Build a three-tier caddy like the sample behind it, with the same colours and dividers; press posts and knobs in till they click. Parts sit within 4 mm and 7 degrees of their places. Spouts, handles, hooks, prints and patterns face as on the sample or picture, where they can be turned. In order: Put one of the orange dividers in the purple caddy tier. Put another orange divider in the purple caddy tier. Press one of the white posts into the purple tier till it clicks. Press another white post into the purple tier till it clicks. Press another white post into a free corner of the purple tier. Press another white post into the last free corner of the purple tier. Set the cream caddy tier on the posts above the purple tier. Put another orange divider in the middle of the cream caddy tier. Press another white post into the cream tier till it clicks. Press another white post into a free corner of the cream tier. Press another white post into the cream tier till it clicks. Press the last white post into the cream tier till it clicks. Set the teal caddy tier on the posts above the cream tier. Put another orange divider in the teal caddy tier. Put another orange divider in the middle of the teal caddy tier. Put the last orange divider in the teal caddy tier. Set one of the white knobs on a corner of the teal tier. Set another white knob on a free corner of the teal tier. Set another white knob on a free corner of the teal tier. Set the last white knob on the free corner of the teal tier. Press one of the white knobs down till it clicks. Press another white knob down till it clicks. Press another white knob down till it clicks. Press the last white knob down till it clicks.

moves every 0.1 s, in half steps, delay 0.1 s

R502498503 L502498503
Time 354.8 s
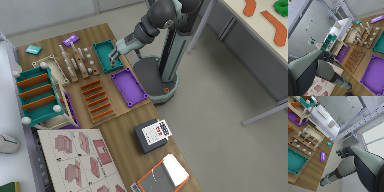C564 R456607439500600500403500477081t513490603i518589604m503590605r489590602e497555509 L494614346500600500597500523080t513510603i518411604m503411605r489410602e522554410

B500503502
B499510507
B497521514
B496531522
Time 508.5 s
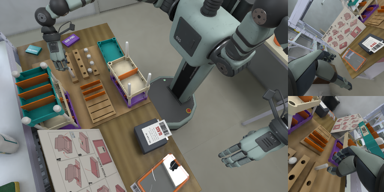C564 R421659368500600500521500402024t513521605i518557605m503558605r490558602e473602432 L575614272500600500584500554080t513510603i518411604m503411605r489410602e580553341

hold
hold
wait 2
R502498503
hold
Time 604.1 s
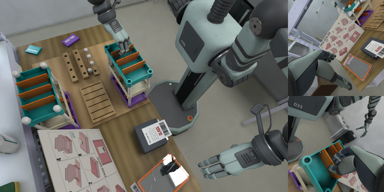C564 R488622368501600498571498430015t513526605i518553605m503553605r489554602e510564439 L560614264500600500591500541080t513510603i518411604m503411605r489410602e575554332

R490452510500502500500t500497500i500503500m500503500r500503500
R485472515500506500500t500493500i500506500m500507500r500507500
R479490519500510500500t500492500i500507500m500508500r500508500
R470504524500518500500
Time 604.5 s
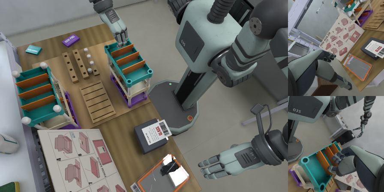C564 R484616371501600498567498426027t513519605i518559605m503560605r489560602e509564442 L560614264500600500591500541080t513510603i518411604m503411605r489410602e575554332

R459514532500524500500
R442522544501530502500
R431526553501534502500
R426530555502536499500
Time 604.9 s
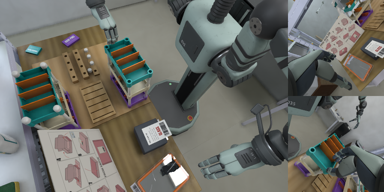C564 R471621380500600499549499413031t513518605i518561605m503561605r489562602e509564446 L560614264500600500591500541080t513510603i518411604m503411605r489410602e575554332

R426530555502536499500
R426532555501538502500
R433534552501538502500
R439536546503536501500
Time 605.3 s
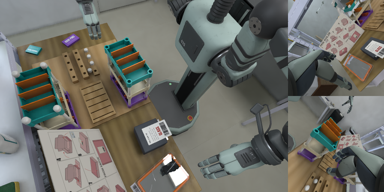C564 R457627390500600499526499403031t513518605i518561605m503561605r489562602e507567450 L560614264500600500591500541080t513510603i518411604m503411605r489410602e575554332

R446538539503536501500
R453542535501536502500
R457552533500532500500
R457564533500524500500
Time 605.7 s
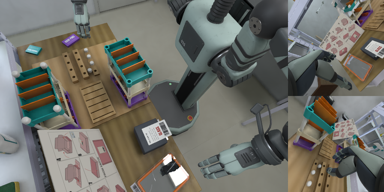C564 R446636397500600500501500400031t513518605i518561605m503561605r489562602e504569451 L560614264500600500591500541080t513510603i518411604m503411605r489410602e575554332

R459580532500514500500
R465592527
R475600521
R487604514501500502500
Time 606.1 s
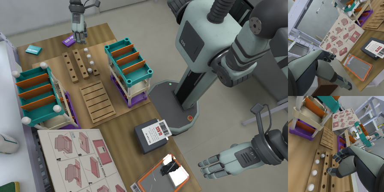C564 R438655403501600500495500400031t513518605i518561605m503561605r489562602e496578451 L560614264500600500591500541080t513510603i518411604m503411605r489410602e575554332

R495602507
R502594503
R503574501
R503548501
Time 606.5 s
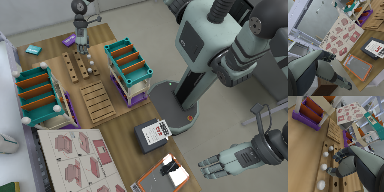C564 R437675404500600500495500400031t513518605i518561605m503561605r489562602e489588448 L560614264500600500591500541080t513510603i518411604m503411605r489410602e576554332

R503526501
hold
hold
hold
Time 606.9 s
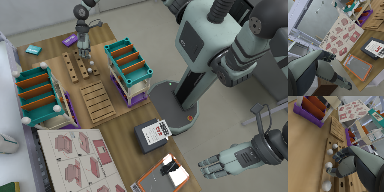C564 R437679404500600500495500400031t513518605i518561605m503561605r489562602e488590448 L560614264500600500591500541080t513510603i518411604m503411605r489410602e576553332

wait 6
R502498499
hold
hold
hold
R497510499
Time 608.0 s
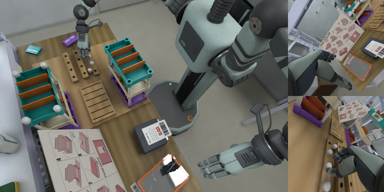C564 R437679403500600500495500400031t513518605i518561605m503561605r489562602e488590448 L560614264500600500591500541080t513510603i518411604m503411605r489410602e575554332

R496520500t500502500i500498500m500498500r500498500
R497526499t500505499r500497500
R500524500t500509498i500496499m500497499
R501514502t500501500i500499500m500499500
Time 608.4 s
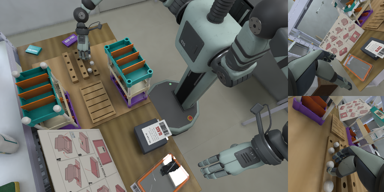C564 R436684403500600500495500400025t513522604i518559605m503559605r489560602e486594447 L560614264500600500591500541080t513510603i518411604m503411605r489410602e575554332

hold
R503500501t500496501
Rt500499500i500499500m500498500r500498500
Rt500504500i500495500m500495500r500495500
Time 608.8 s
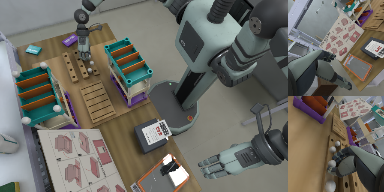C564 R436685403500600500495500400025t513520604i518558605m503558605r489558602e486594447 L560614264500600500591500541080t513510603i518411604m503411605r489410602e576554332

Rm500495500r500495500
Rt500504500i500495500m500495500r500494500
Rt500499500i500495500m500495500r500494500
Ri500499500m500495500r500494500
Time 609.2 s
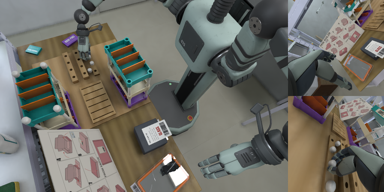C564 R436685403500600500495500400018t513523605i518554606m503553606r489552602e486594447 L560614264500600500591500541080t513510603i518411604m503411605r489410602e576553332

Rm500494500r500494500
Rt500503499i500498499m500499499
Rt500508498i499495499
Rt500513497i499493498m500499498
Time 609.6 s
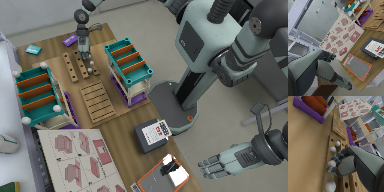C564 R436684403500600500495500400017t513522604i518552605m503551605r489546602e486594447 L560614264500600500591500541080t513510603i518411604m503411605r489410602e576554332

R503496501t500509498i500495499
R503484501
R502468499m501497499
R502442499
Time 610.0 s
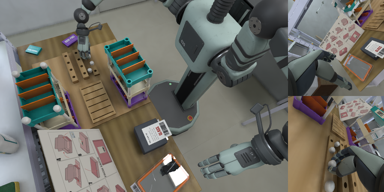C564 R436680403500600500495500400016t512523604i518552606m503551605r489546602e487592447 L560614264500600500591500541080t513510603i518411604m503411605r489410602e576554332

R505416497
R510398494
R516390488
R523388485
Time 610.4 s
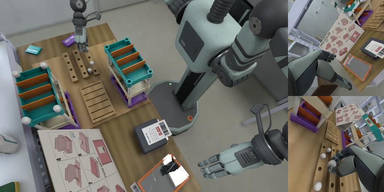C564 R438662402500600500495500400016t512523604i518552606m504551605r489546602e494581449 L560614264500600500591500541080t513510603i518411604m503411605r489410602e576553332

R529390479
R540396473e546448509
R548402466
R555408460
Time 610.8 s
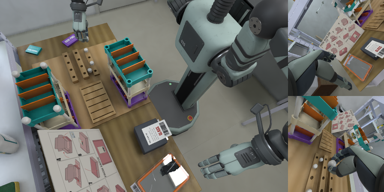C564 R445640396500600500495500400016t512523604i518552606m504551605r489546602e504568450 L560614264500600500591500541080t513510603i518411604m503411605r489410602e575553332

R564416455
R570424449498500501500t502507498i499494498
R575432446
R581442443498500501500
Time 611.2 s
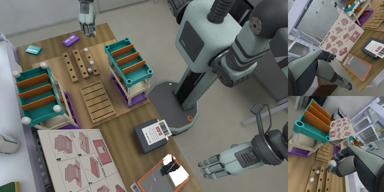C564 R462622384499600500495500400016t513523604i518552605m504551605r489546602e517559448 L560614264500600500591500541080t513510603i518411604m503411605r489410602e575553332

R584450441
R587458438498500501500
R587464438
R583470440e531488503
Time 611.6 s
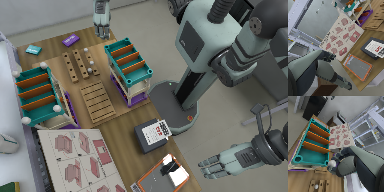C564 R480614371498600499495499400016t514523604i518552605m504551605r489546602e529553445 L560614264500600500591500541080t513510603i518411604m503411605r489410602e575553332

R577472445e508498523
R578472447498498501500e499502523
R583472444e503500505
R589472438499500503500e504498491
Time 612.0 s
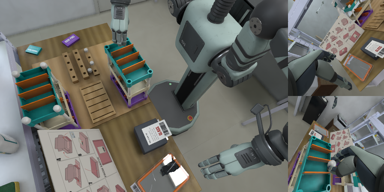C564 R494609360498600499495498400016t514523604i518552605m504551605r489546602e531553448 L560614264500600500591500541080t513510603i518411604m503411605r489410602e575554331

R592472435e501498481
R585488439e493502474
R575512446498500501500e485504469
R556540462t500508499m500498500e475508473
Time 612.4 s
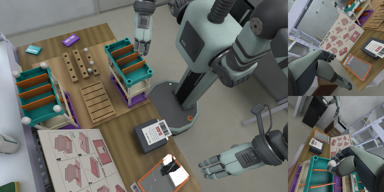C564 R512607347497600498495498400016t514523604i518552605m504551605r489546602e530553444 L560614263500600500591500541080t513510603i518411604m503411605r489410602e575554332

R536562478e463514475
R518564492e458518482
R509548500e466516489
R504526503
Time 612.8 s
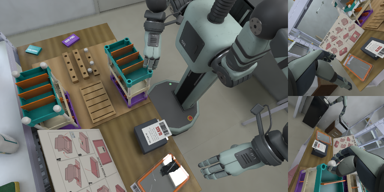C564 R517619344497600498495498400016t513523605i518552605m504551606r489546602e523556440 L560614263500600500591500541080t513510603i518411604m503411605r489410602e575554332

R502510503
hold
hold
hold
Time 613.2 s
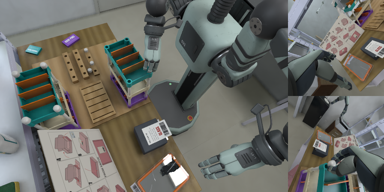C564 R517620344497600498495498400016t513523605i518552605m504551606r489546602e522556439 L560614264500600500591500541080t513510603i518411604m503411605r489410602e575554332

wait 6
R500498504
hold
hold
R502500503
R503502505
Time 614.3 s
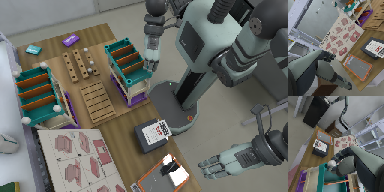C564 R517620344497600498495498400016t513523605i518552605m504551606r489546602e522556440 L560614264500600500591500541080t513510603i518411604m503411605r489410602e575554332

R502504508499500498500
R503506510
R502506508
R499508503
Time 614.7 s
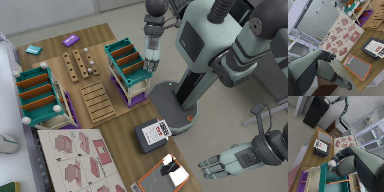C564 R517622345497600497495497400016t513523605i518552605m504551606r489546602e522556441 L560614264500600500591500541080t513510603i518411604m503411605r489410602e575554332

R497508499
R497510499
R500510500
R501510502
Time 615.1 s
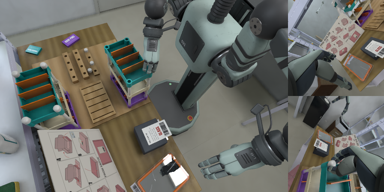C564 R517624344497600498495497400016t513523605i518552605m504551606r489546602e521557439 L560614263500600500591500541080t513510603i518411604m503411605r489410602e575554332

R502510503
R502510503
hold
R499502503
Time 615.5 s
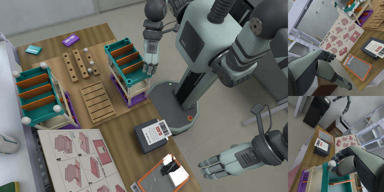C564 R517626344497600498495497400016t513523605i518552605m503551606r489546602e520557439 L560614264500600500591500541080t513510603i518411604m503411605r489410602e575554332

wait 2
Rt500507499i500495499m500498499
Rt500503500i500498500m500499500
Rt500499500i500501500m500501500
Rr500501500
Rt500499500m500501500r500502500
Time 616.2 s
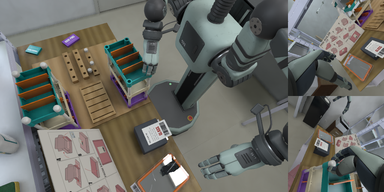C564 R517626344497600498495497400018t513521605i518553606m503552606r489546602e520557439 L560614264500600500591500541080t513510603i518411604m503411605r489410602e575554332

R502500503t500499500i500501500m500501500
Rt500497500i500503500m500503500r500503500
Rt500495500i500507500m500507500r500507500
Rt500497500i500506500r500508500
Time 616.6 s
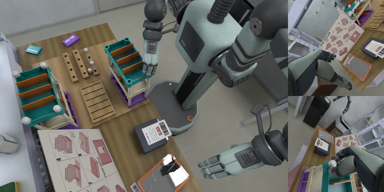C564 R517626344497600498495498400024t513519605i518556606m503555606r489550602e520557439 L560614264500600500591500541080t513510603i518411604m503411605r489410602e575554332

Rt500500499i500503500r500508500
Rr500507500
Rt500502500
Rm500500499
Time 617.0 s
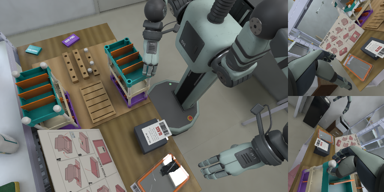C564 R517626344497600498495497400028t513519604i518559606m503559606r489559602e520557439 L560614264500600500591500541080t513510603i518411604m503411605r489410602e575554332

R501488502
R501474502
R497456506
R489446513t500499500i500501500m500501500
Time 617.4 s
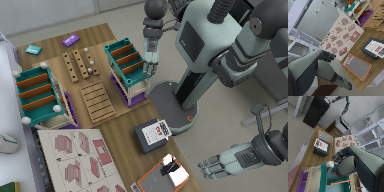C564 R516621344497600498495497400027t513520605i518559606m503559605r489560602e521557440 L560614263500600500591500541080t513510603i518411604m503411605r489410602e575554332

R478458522500504500500t500498500i500502500m500502500r500502500
R467480530499506498500
R451496544499510498500e478512538
R436504557500512500500e466520546
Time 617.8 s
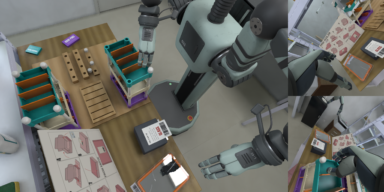C564 R508616352498600497489497401030t513518605i518561606m503561605r489562602e520557447 L560614263500600500591500541080t513510603i518411604m503411605r489410602e575554332

R423508566502514499500e469524552
R417510572502514499500
R417508572500514500500
R417506572500516500500
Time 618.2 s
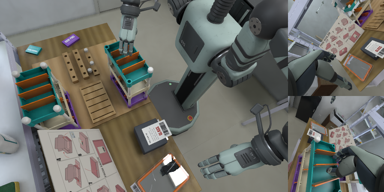C564 R490618366498600498479498402030t513518605i518561606m503561605r489562602e516562458 L560614264500600500591500541080t513510603i518411604m503411605r489410602e575554332

R416508570502516499500
R414510571502514499500
R414510571502514499500
R416510570500516500500
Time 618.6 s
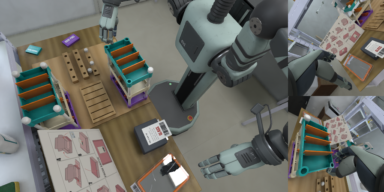C564 R473620379499600499470499405030t513518605i518561606m503561605r489562602e513566466 L560614264500600500591500541080t513510603i518411604m503411605r489410602e575554332

R418514571501518502500
R418520571503518501500
R419528568502520499500
R422538565502522499500e475526512
